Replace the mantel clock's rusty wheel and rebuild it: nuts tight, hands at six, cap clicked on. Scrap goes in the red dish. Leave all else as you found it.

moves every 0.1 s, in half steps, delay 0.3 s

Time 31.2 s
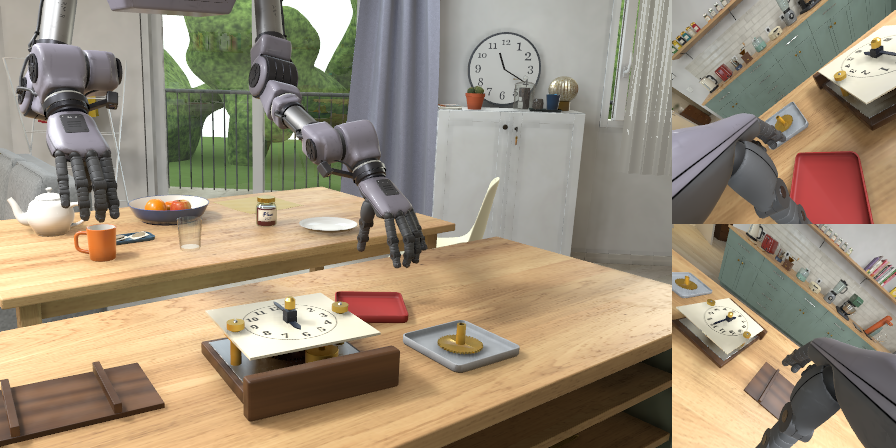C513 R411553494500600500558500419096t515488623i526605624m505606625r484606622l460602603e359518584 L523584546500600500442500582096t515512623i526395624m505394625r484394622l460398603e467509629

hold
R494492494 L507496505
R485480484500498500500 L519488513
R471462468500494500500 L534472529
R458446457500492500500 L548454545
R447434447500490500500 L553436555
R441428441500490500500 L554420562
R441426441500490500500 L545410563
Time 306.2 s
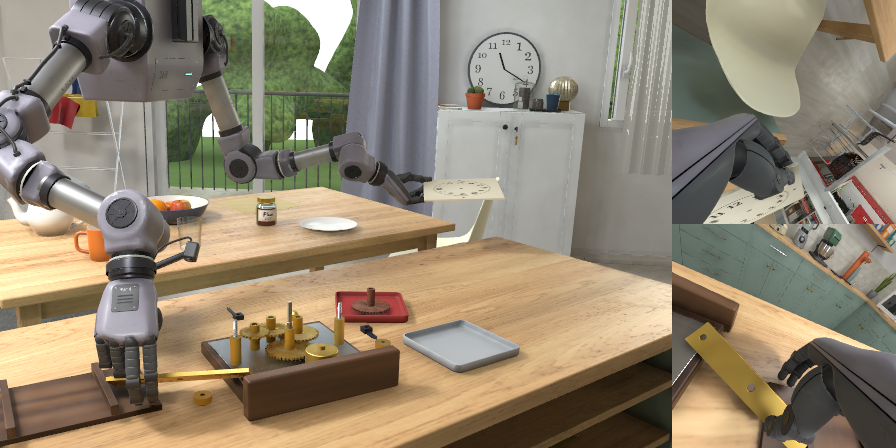C513 R439605454502600506515505401048t515514624i523577625m505577625r489540566l473538559e366536519 L565575688594478524478403494000t515460624i521448625m505447625r489446621l471447608e441567702

R498510499t501506500 Ll498502500
Li497529482l498502499
Rt502507500 Li497529482l498502499
Rt502508500 Li497529482l498502499
Rt502509500 Li497529482l498501500
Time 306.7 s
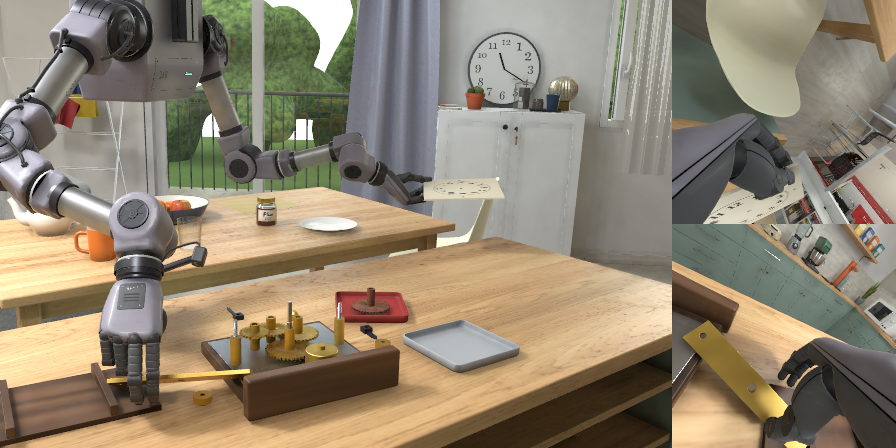C513 R440605453500600501513501401049t514513624i523577625m505577625r489540566l473538559e367539521 L565575688594478524478403494000t515460624i521448625m505447625r489446621l471447608e441567702

R498508499 Ll498500500
R498504499t503510500 Ll498501500
R498498499t503510500 Ll498501500
R498496499t502509500 Ll498501500
R498492499t501507500 Ll498501500
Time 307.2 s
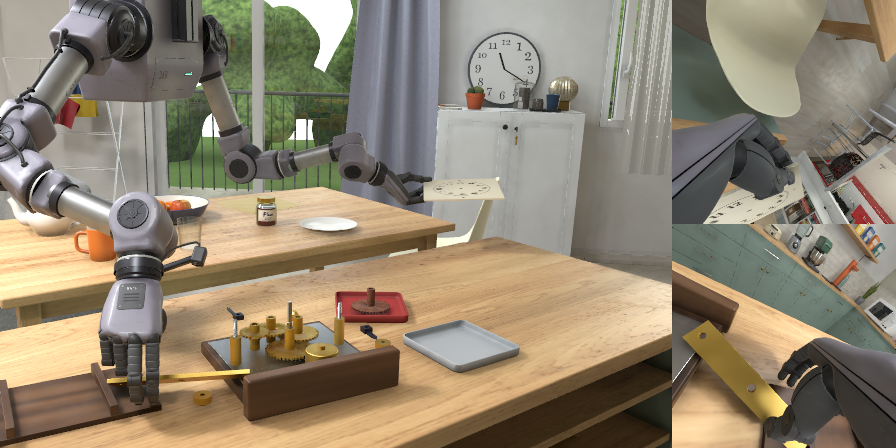C513 R440604453500600501513501401048t515515624i523577625m505577625r489540566l473538559e367539520 L565575688594478524478403494000t515460624i521448625m505447625r489446621l471447608e441567702

R500486500498500499500t500504500 Ll498501500
R503480503492502497500 Ll498501500
R509478510485506495500t499497500 Ll498502500
R515484518479508493500t498495500 Ll498502499
R518490521476510491500t498494500 Ll498502499
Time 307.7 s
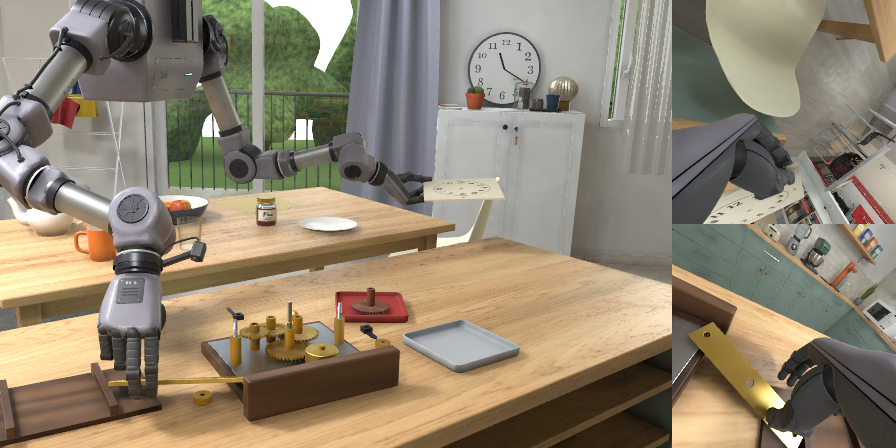C513 R440601453501600498513498401039t517523625i523577625m505577625r489540566l473538559e365536519 L565575687594478524478403494000t515460624i521448625m505447625r489446621l471447608e441567703

R518494521474512491500 Ll498501500
R518496521473512492500 Ll498500500
R520498520473510492500t500499500 Ll498501500
R520502520473510492500 Ll498501500
R519506517475512493500 Ll498501500
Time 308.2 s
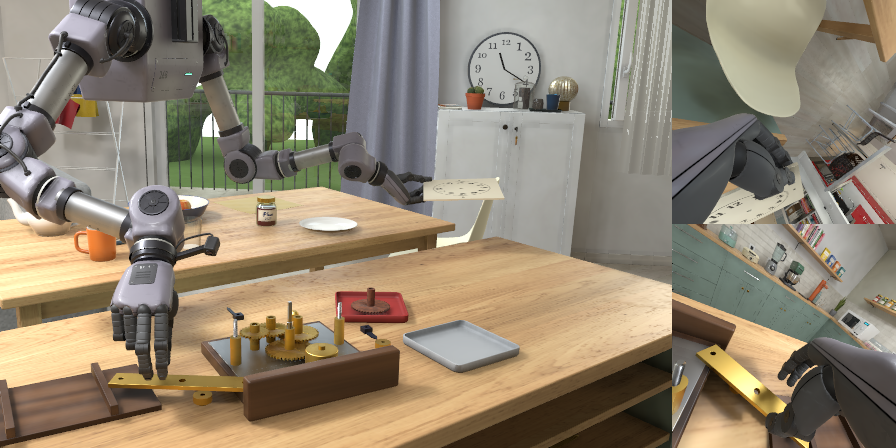C513 R444598457506597477503477403045t515517625i523577625m505577625r489540566l473538559e365545527 L565575688594478524478403494000t515460624i521448625m505447625r489446621l471447608e441567702

R517510512479510494500 Ll498502500
R513510507484506497500 Ll498502500
R506506502 Ll498502500
Ll498502499
Ll498502499
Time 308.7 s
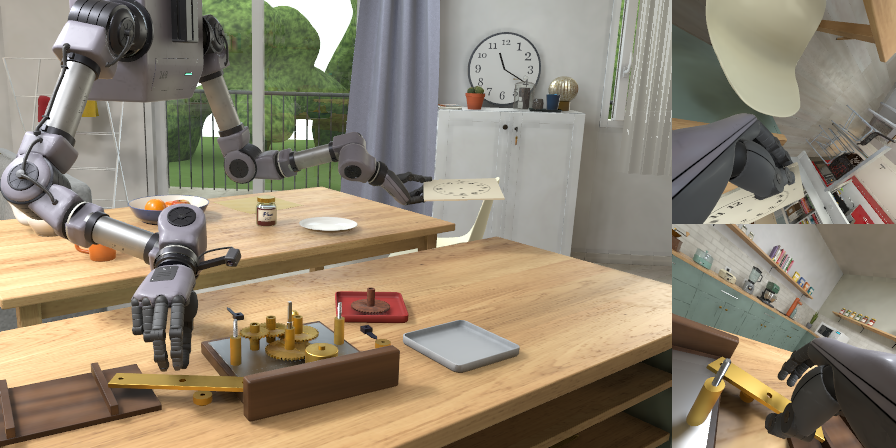C513 R448599461509590458493458409045t515517625i523577625m505578625r489540566l473538559e372556538 L565575688594478524478403494000t515460624i521448625m505447625r489446621l471447608e441567702

R500502500 Ll498502499
R501500498502500501500t500503500i500497500m500497500 Ll498501500
R502498494510502501500t501510498i500495499m500496499 Ll498501500
R503494491520502503500t500502500i500499500m500499500 Ll498501500
R505492487528502506500i500500501m500499500 Ll498501500
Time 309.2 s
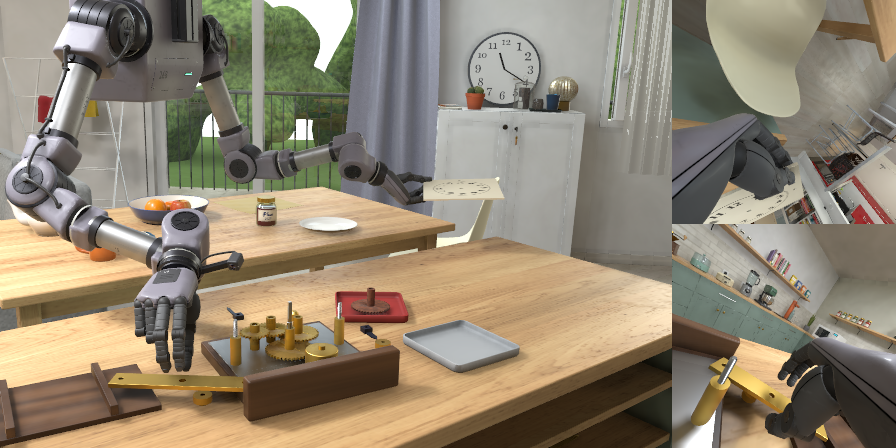C513 R448600460508590457493458410044t515517625i523577625m505577625r489540566l473538559e372556539 L565575688594478524478403494000t515460624i521448625m505447625r489446621l471447607e441567702

R506492483533502508500i500501501 Ll498501500
R506492483536502506500 Ll498501500
R506492483536502506500 Ll498502500
R505494485534502506500 Ll498502500
R504502489526500505500 Ll498502499
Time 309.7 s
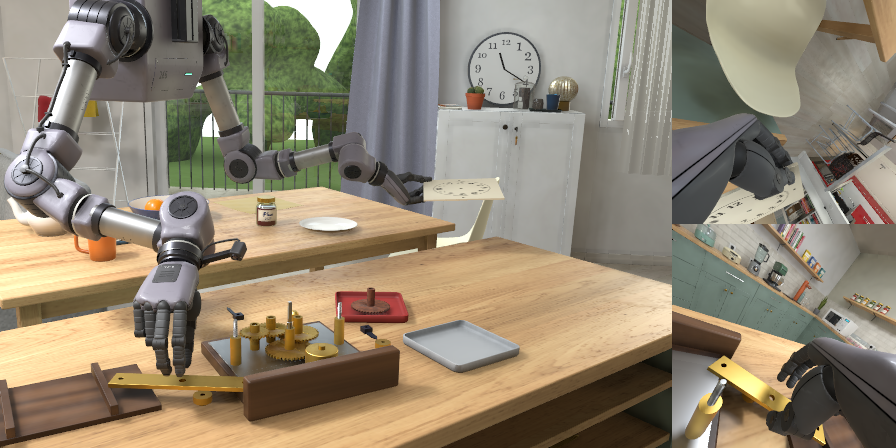C513 R449599458504598480493480402040t515519625i523575626m505574625r489540566l473538559e376551531 L565575688594478524478403494000t515460624i521448625m505447625r489446621l471447608e441567703

R503512492516500503500 Ll498502499
R501516498508500503500 Ll498502499
Ll498501500
Ll498501500
Li497529482l498501500
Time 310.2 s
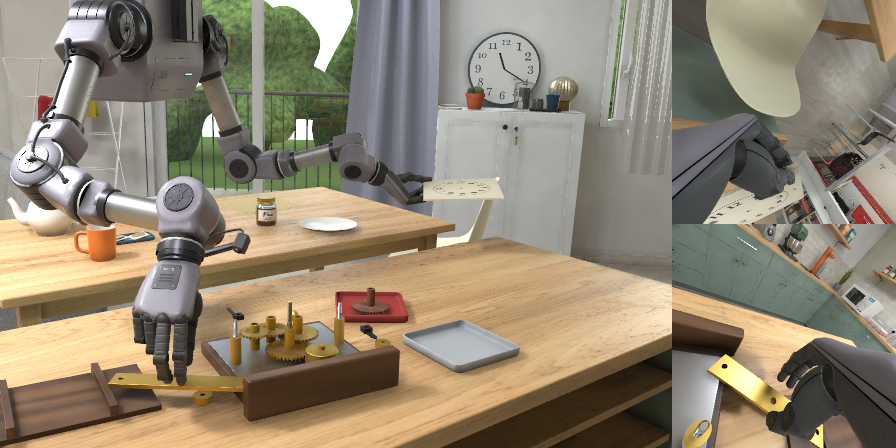C513 R450600456500600500493500400040t515519625i523575626m505574625r489540566l473538559e382548526 L565575688594478524478403494000t515460624i521448625m505447625r489446621l471447607e441567702

Ll498501500
Ll498501500
Ll498501500
Lm500514493l498502500
Ll498502500
Ll498502499
Li497529482l498502499
Li497529482l498502499
Rt500502500i500497500 Li497529482l498501500
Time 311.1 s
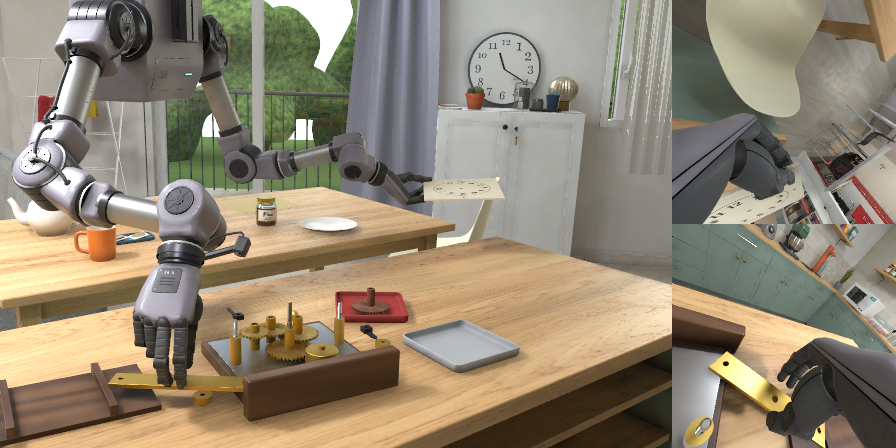C513 R450600456500600500493500400040t515519625i523575626m505574625r489540566l473538559e382548526 L565575688594478524478403494000t515460624i521448625m505447625r489446621l471447608e441567702

R503508499t500506500i499493500m500496501 Li497529482l498501500
R503516499501502498500i499493500 Li497529482l498501500
R502520501t500505500i499493499m500495500 Li497529482l498501500
R500518500t500505500i499492500m500494500 Li497529482l498501500
R500512500t500500499i500498500m500494500 Li497529482l498501500
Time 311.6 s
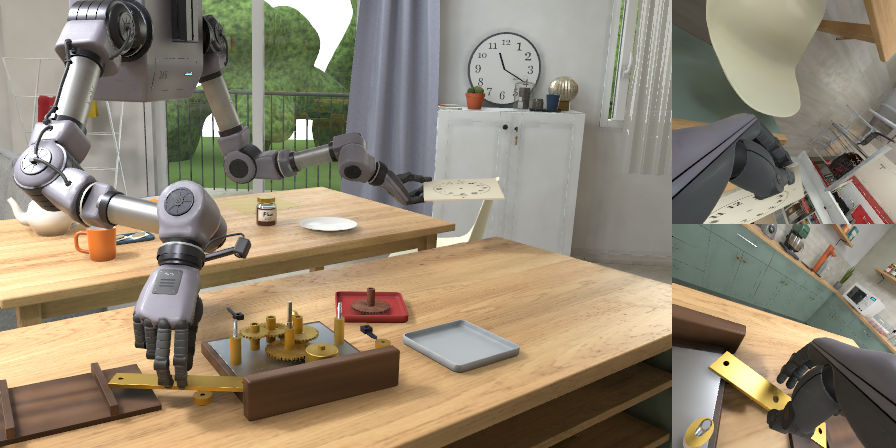C513 R450602456500600500492500400031t515524625i522569626m505571626r489540566l473538559e383549527 L565575688594478524478403494000t515460624i521448625m505447625r489446621l471447608e441567702

R499506502500498500500t500503499i500497499m500499499 Li497529482l498502500
R501504503t501509498i500495498m500499499 Li497529482m500514492l498502499
R499502502500500500500t501515497i499493498m500497498r500500497l500500498 Li497529482l498502499
R500502500t502517496i499491498m500494498 Li497529482l498502500
Rr500500497l500500498 Ll498500500
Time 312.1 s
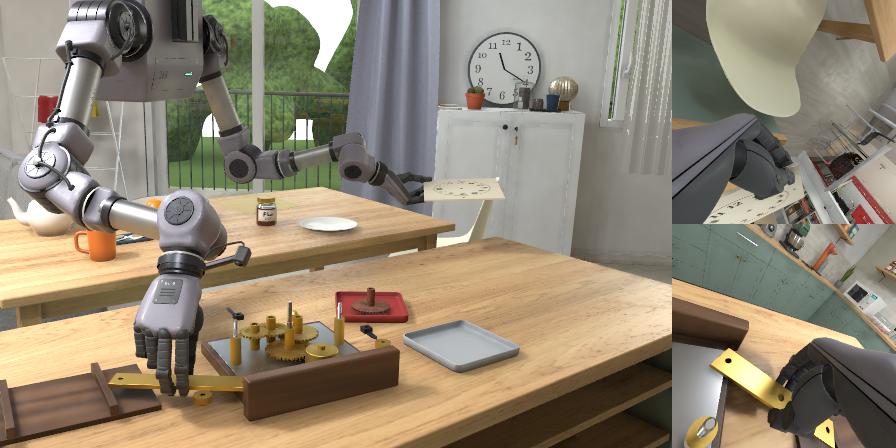C513 R450604456500600500493500400029t515523624i522567626m505568625r489540566l473538559e383550528 L565575688594478524478403494000t515460624i521448625m505447625r489446621l471447608e441567702

Rr500500497l500500498 Ll498501500
Rl500500498 Ll498502499
Ri499490497r500500497l500500498 Li497529483l498501500
Ll498501500
Rr500501497l500501498 Ll498501500
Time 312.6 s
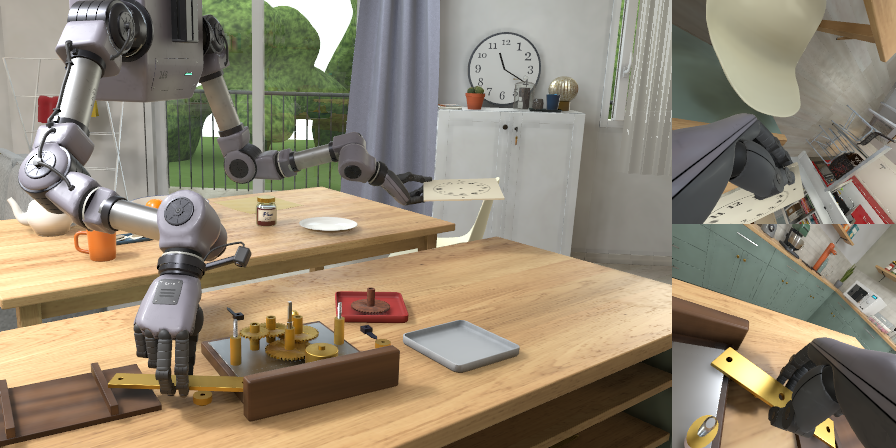C513 R450604456500600500492500400027t515525624i522567626m505567625r489540561l473538555e384550528 L565575688594478524478403494000t515460624i521448625m505447625r489446621l471447608e441567702

R502494501 Li497529482l498501500
R502486501 Li497529482l498501500
R500478500r500501498l500501498 Li497529482l498501500
R501470498 Ll498502500
R501476498 Ll498502499
Ll498502499
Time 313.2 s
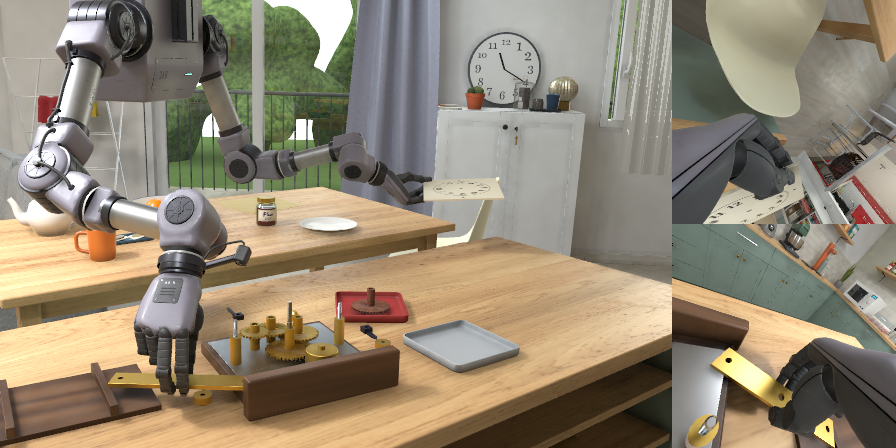C513 R450603456500600500492500400027t515525624i522567626m505567625r488541557l473539553e383549527 L565575688594478524478403494000t515460624i521448625m505447625r489446621l471447608e441567703

R502496501 Ll498502500
Ll498500500
Ll498501500
Ll498502500
R501490498 Ll498501500
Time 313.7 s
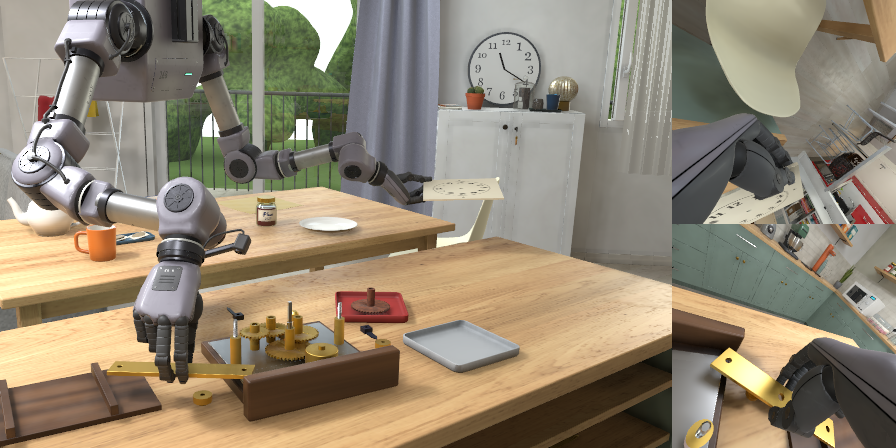C513 R450599456500600500492500400027t515525624i522567626m505567625r488542556l472540552e382548526 L565575688594478524478403494000t515460624i521448625m505447625r489446621l471447608e441567703

R501472498 Ll498502500
R501452498 Ll498502499
R501436498 Ll498502499
R505440504502498501500 Lr500508496l498502499
R517458512502492501500 Ll498501500
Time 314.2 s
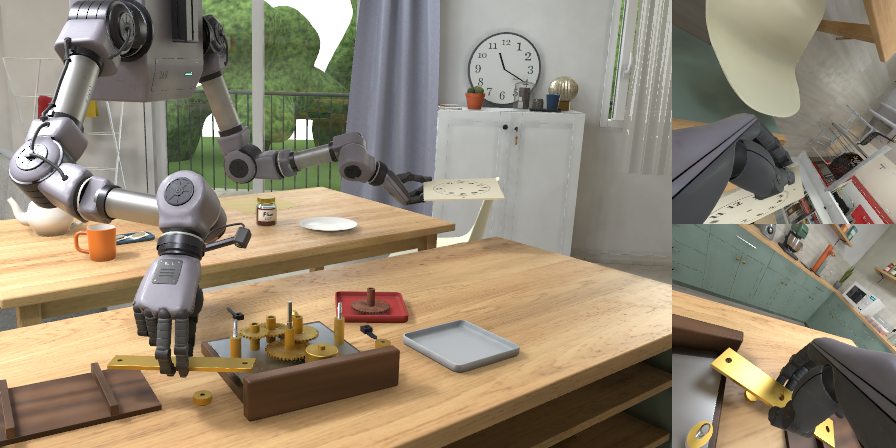C513 R450595456501600500492500400027t515525624i522567626m505567625r488542556l472540552e380545523 L565575688594478524478403494000t515460624i521448625m505447625r489446621l471447608e441567703

R534476523500486500500 Ll498500500
R549480535499480502500 Li497529482r500507497l498500500
R557480542499476502500 Ll498501500
R561478543500472500500 Lr500507497l498501500
R562478546500472500500 Lr500507497l498501500
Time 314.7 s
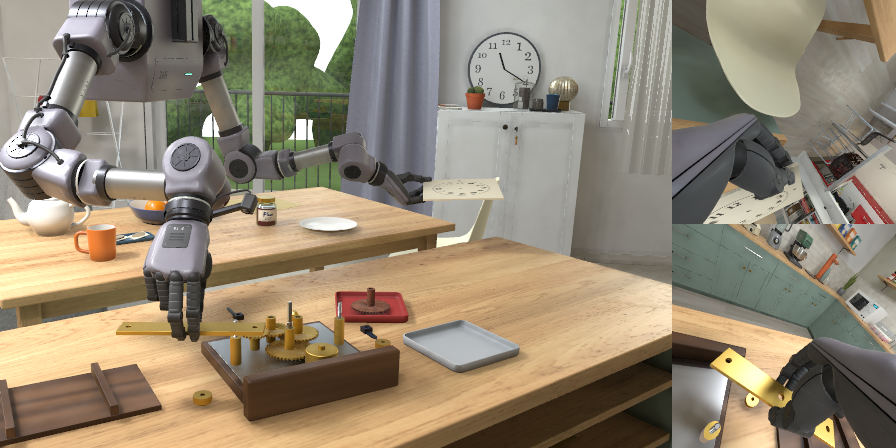C513 R456585461500600500501500400027t515525624i522567626m505567625r488542556l472540552e382544522 L565575688594478524478403494000t515460624i521448625m505447625r489447621l471447608e441567702

R562480546500472500500 Ll498501500
R564482546500472500500 Ll498501500
R563486544500472500500 Ll498501500
R561488543500474500500 Ll498502500
R559494542500474500500 Ll498502500
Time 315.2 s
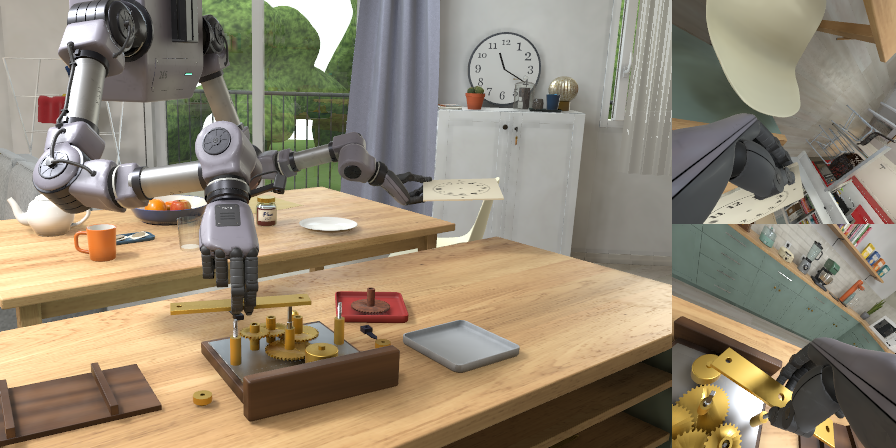C513 R472580472499600500526500403027t515525624i522567626m505567625r488542556l472540552e392551529 L565575688594478524478403494000t515460624i521448625m505447625r489446621l471447608e441567702

R547504534498478499500 Ll498502500
R531514522499486497500 Ll498502499
R513516511501494498500 Ll498502499
Li497529482l498502499
Li497529482r500507497l498501500
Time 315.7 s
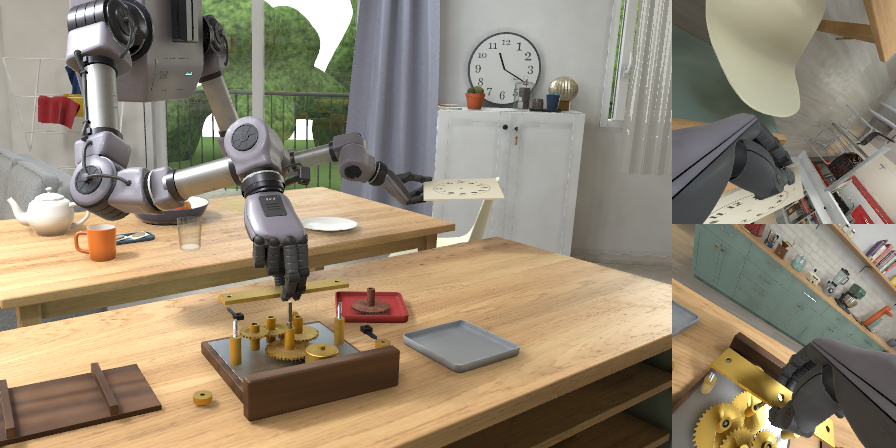C513 R485580482500600499544499410027t515525624i522567626m505567625r488542556l472540552e402555537 L565575688594478524478403494000t515460624i521448625m505447625r489447621l471447608e441567702

R501498498 Li497529482r500507497l498500500
Li497529482r500507497l498501500
R501500498 Li497529482r500507497l498501500
R501502498 Lr500507497l498501500
R501504498502498501500 Lr500507497l498501500
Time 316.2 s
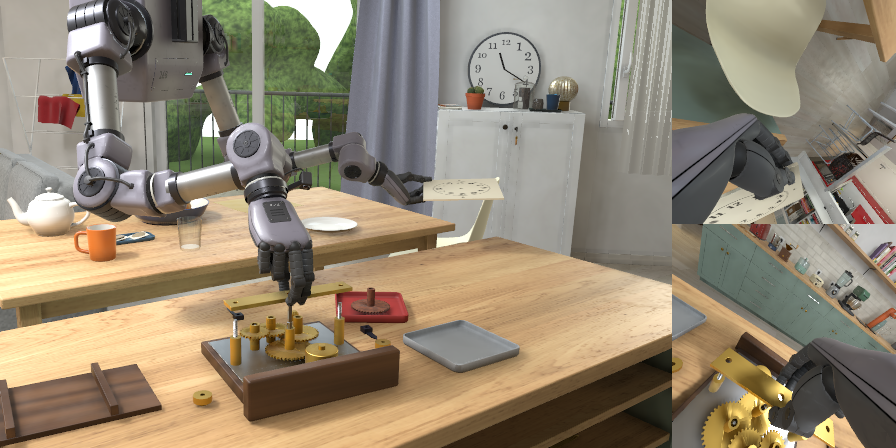C513 R485582482500600499545500411027t515525624i522567626m505567625r488542556l472540552e402556537 L565575688594478524478403494000t515460624i521448625m505447625r489446621l471447608e441567702

R500508500 Lr500507497l498501500
R500508500 Lr500507497l498501500
R500510500 Lr500507497l498502500
R500510500 Lr500507497l498502499
R500510500 Lr500507497l498502499
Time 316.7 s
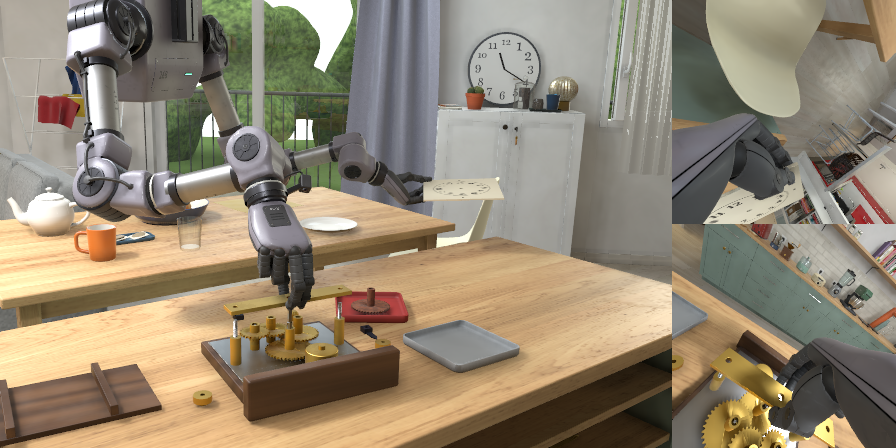C513 R485583482499600500546501411027t515525624i522567626m505567625r488542556l472540552e402556537 L565575688594478524478403494000t515460624i521448625m505447625r489446621l471447608e441567702

R500510500 Li497529482r500507497l498501500
R503510499 Li497529482r500507497l498500500
R503510499 Li497529482r500507497l498501500
R502510501 Li497529482r500507497l498501500
R500510500 Li497529482r500507497l498501500
